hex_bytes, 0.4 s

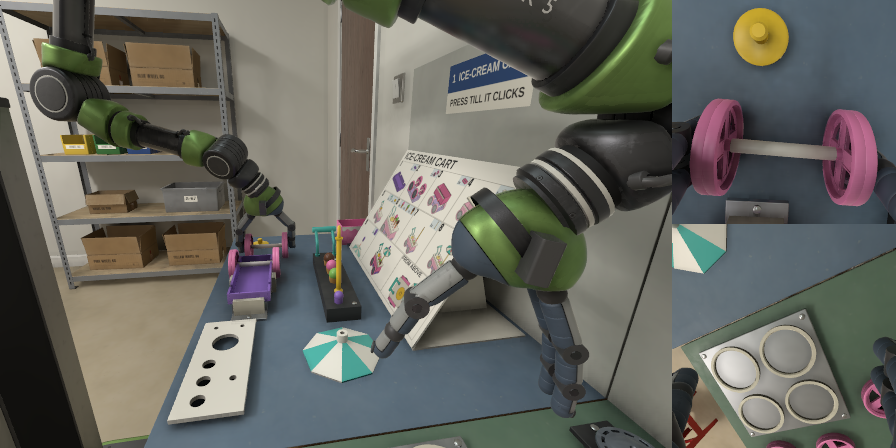R 117 194 223, -17 98 2, 97 17 -17, 126, tips 0 -75 146, 12 74 147, -12 74 147. L -171 274 734, -3 98 21, 99 0 14, 105, tips 0 62 145, 12 -60 147, -12 -60 147. Base. Camera 313, 0 29 96, 100 -1 0

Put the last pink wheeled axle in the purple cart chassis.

8008008008008008000008008008008008008008008008008097FF7BA8008008004FD80074081180088C80D80089480C800800800
